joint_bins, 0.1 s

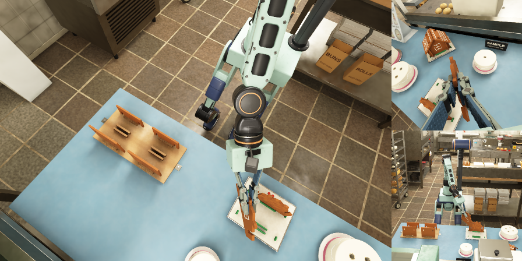R joints 11 22 22 113 79 16 78, 626 182 257, 59 46 -66, 59 -80 -3, 6. Torso joints 305. Base. Camera 729 47 819, -36 -14 -92, -48 88 5

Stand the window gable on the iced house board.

129 135 129 122 122 138 121 0 128 128 128 128
